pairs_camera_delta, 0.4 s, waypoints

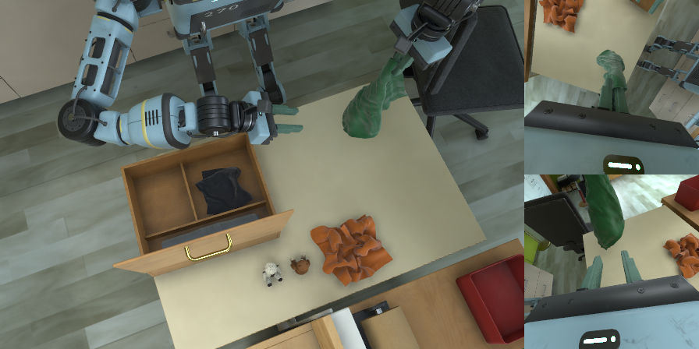R 76 -128 1099, 86 -1 51, 21 92 -33, 34. L 278 -221 968, -19 39 90, -50 -83 26, 2. Base. Camera 2017, 1 -34 -94

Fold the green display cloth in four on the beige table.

L: position x=+0 y=+0 z=+0 grip=-2 | base forward=+0 left=+0 turn_left=+0.0
